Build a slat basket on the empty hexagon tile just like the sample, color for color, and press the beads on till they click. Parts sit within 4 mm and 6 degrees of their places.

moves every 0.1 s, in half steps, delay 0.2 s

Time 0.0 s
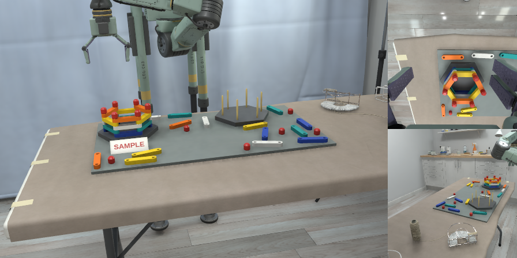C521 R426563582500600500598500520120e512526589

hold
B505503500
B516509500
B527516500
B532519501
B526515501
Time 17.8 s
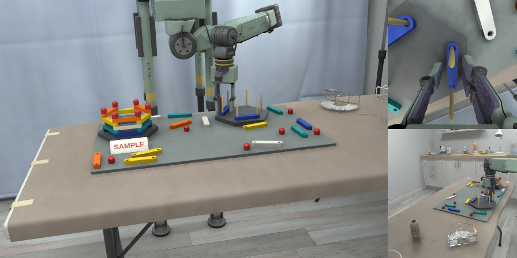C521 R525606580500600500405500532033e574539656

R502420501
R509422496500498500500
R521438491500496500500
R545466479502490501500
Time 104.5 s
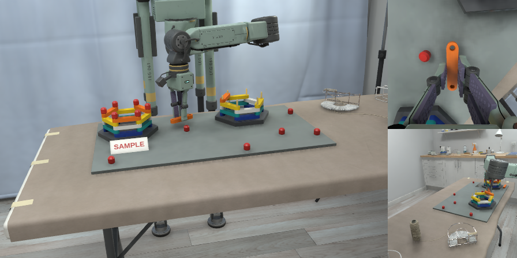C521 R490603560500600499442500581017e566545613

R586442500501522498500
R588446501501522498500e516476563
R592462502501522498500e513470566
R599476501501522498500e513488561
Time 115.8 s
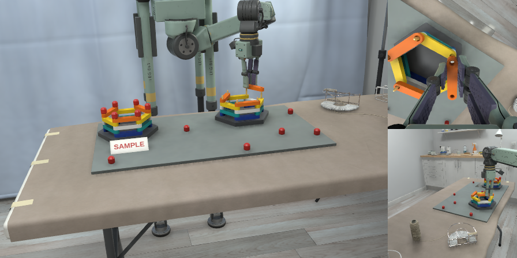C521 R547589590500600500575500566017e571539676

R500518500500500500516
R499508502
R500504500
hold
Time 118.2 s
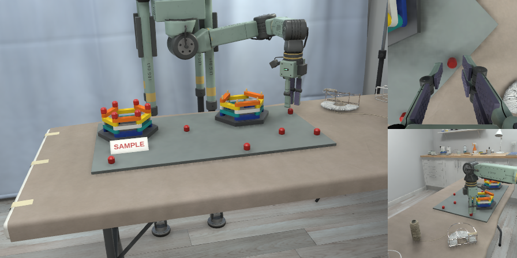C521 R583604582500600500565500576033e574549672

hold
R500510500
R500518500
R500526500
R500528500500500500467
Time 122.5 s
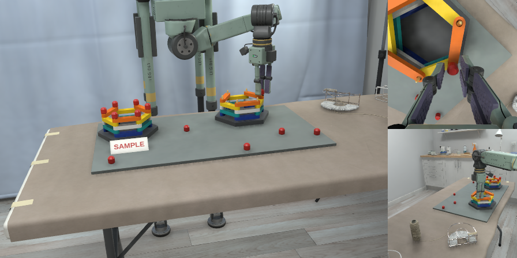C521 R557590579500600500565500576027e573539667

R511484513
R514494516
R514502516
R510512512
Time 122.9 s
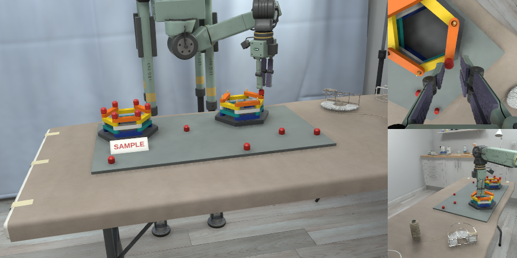C521 R559586581500600500565500576027e572538670

R504520505
R500520500
R500522500
hold
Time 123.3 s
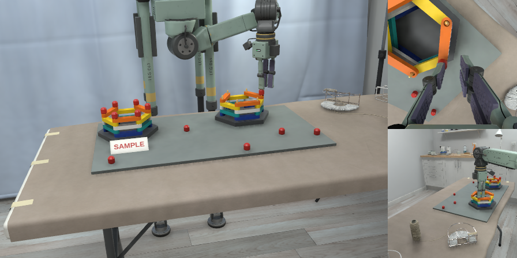C521 R560587583500600499565501576026e572539672

hold
R503502499
R507488495505498498507
R520478472503496499500
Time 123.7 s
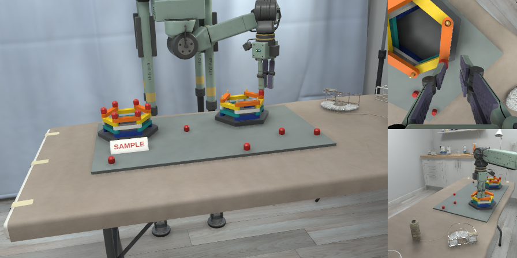C521 R560588582499600499565501576026e572540672

R531476451501492498500
R545492429501490498500
R554510416500488500500e507494420
R559528411500486500500
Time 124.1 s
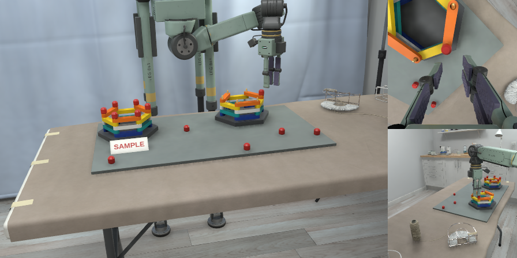C521 R566584573500600500561500579034e573537662

R557540415499486497500
R554546416499486497500
R555548414498486499500
R554548416496486498500
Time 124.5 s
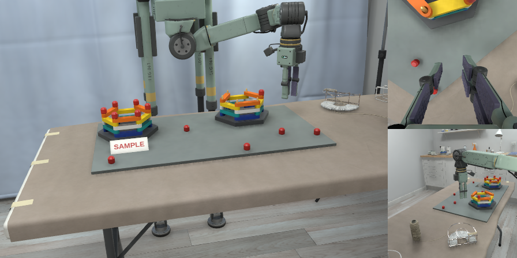C521 R578592554499600501553499585034e574540643

R553546417497488496500
R548540426499488497500
R542536438499490497500
R526524460496494498500
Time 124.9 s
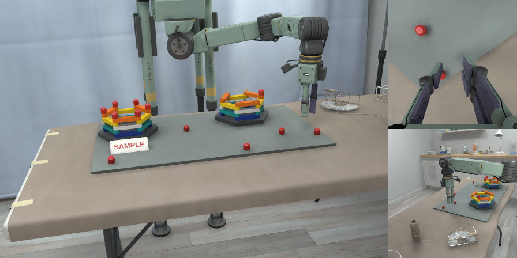C521 R589601537499600501545499590034e571546624

R514512478496496498500
R506504492
R504502497
hold
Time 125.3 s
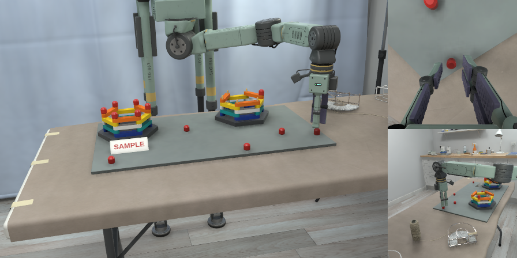C521 R593604531500600500541500591034e569548618

R501500498
hold
hold
R500510500
R498520499
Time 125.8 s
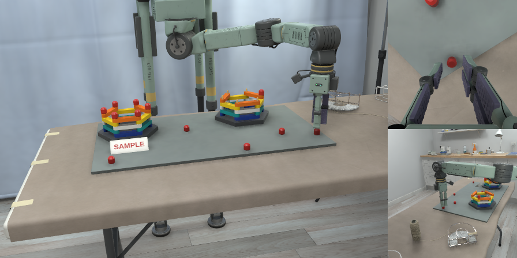C521 R593604531500600500541500591034e569548618

R498526499
R500526500500500500466
R502522501
R500514500
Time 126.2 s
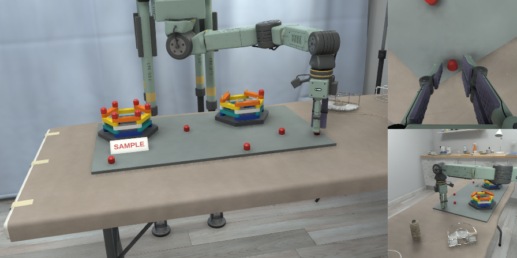C521 R593609531500600500541500591034e569551618

hold
hold
hold
hold
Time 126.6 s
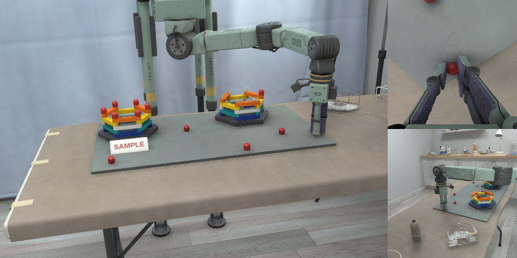C521 R593611531500600500541500591017e569552618

hold
R499484502
R496468507
R483454523
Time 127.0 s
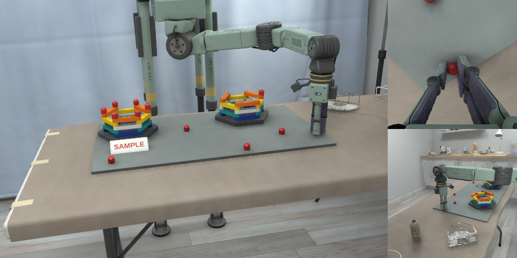C521 R593610531500600500541500591017e569551618

R468452539
R454450557
R445454568
R443456574
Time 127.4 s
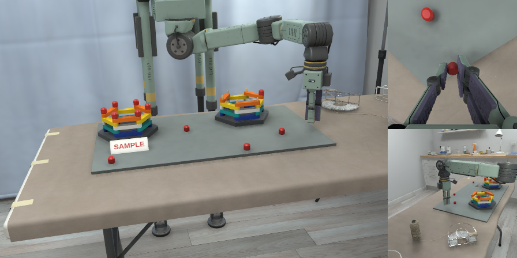C521 R587600539501600499541500591017e572545628

R442456575
R443456574
R441458573
R439462576
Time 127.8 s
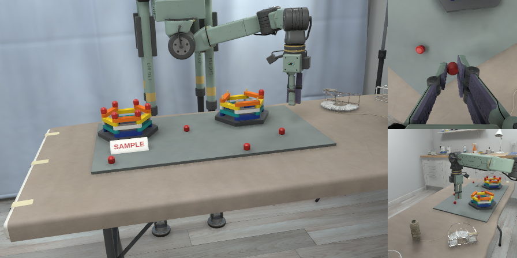C521 R575590554501600499541501591017e574539645

R439468576
R437480580
R436492582
R437500580
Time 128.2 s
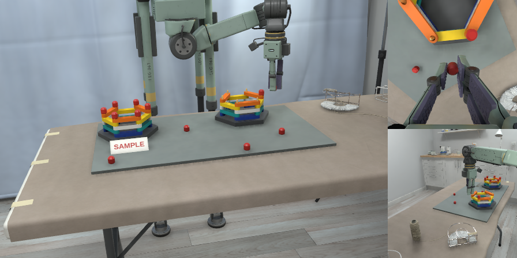C521 R562584571501600499541501591017e573534661

R437502580
R445508568
R458514553
R471514532
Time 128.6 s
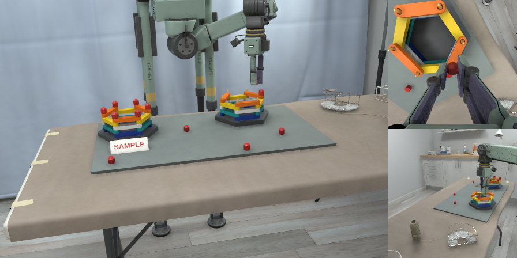C521 R549584587501600499541501591017e570534675

R484508517
hold
R499502502
hold
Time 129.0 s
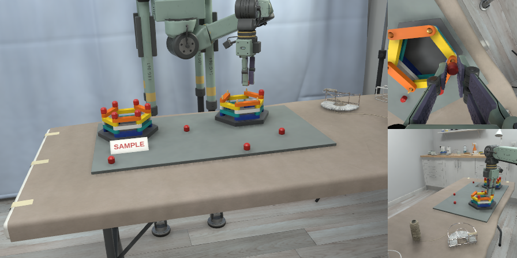C521 R545586592500600500541500591017e569535679

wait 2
R500508500
R500516500
R500518500
R500518500
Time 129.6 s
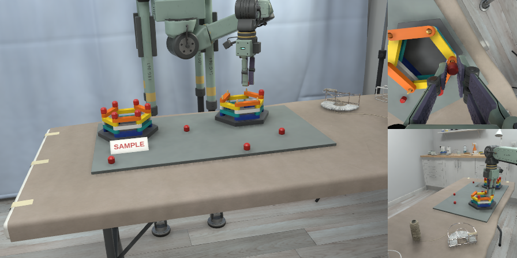C521 R545588592500600500541500591017e570536679

R499514502
R500510500500500500510
hold
hold
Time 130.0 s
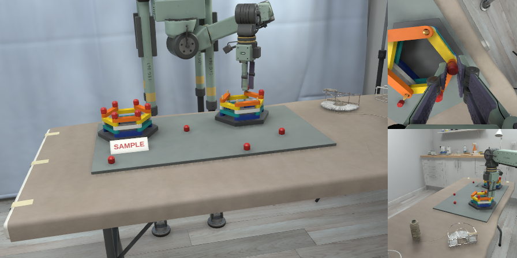C521 R545591592500600500541500591017e570538679

hold
hold
hold
R500484500
R501470503e491478500
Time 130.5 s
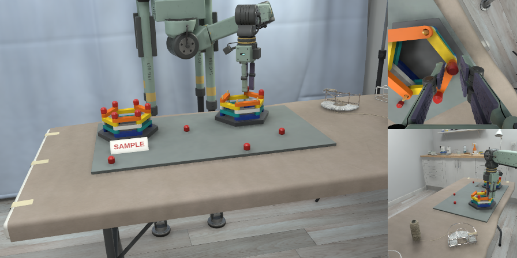C521 R545591592500600500541500591027e570538679

R504470509e491482509
R506482514
R508494518
R509504521
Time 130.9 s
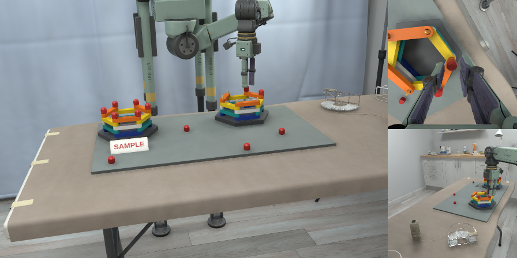C521 R546586593500600500541500591027e569535681

R506512514
R502518505
R500520500
R500522500
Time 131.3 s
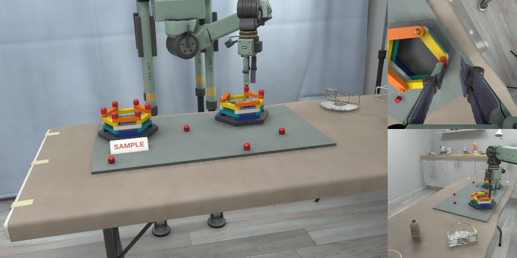C521 R547587597500600499541501591027e568537684

R500522500
R501520503
hold
hold
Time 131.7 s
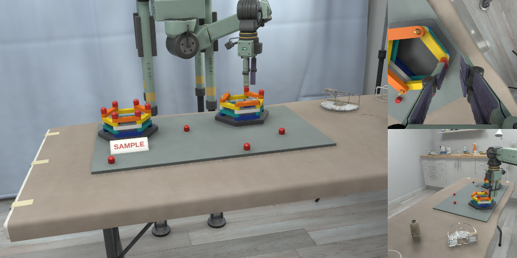C521 R547588596499600498541502591026e568538685

R502504501
R505490496505500498506
R510480473
R516474449
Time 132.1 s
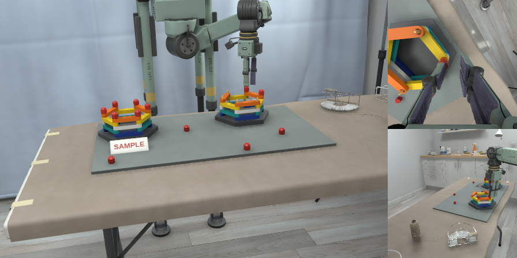C521 R547587596499600499541502591027e568537684

R523484426
R529496411
R532500402
R531500399
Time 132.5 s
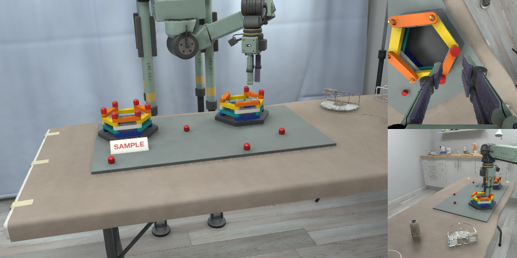C521 R551584584500600500541500591033e571534669

R532504397e503494409
R532510402
R531526408
R528544413
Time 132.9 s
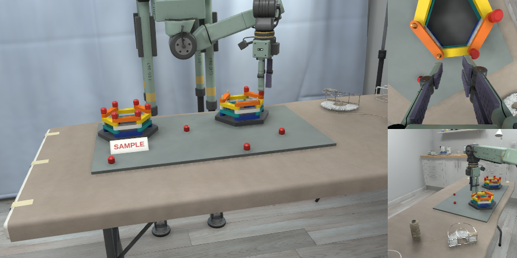C521 R558584562499600501541500591033e572533648

R524560420
R522568428
R521566439
R516554452
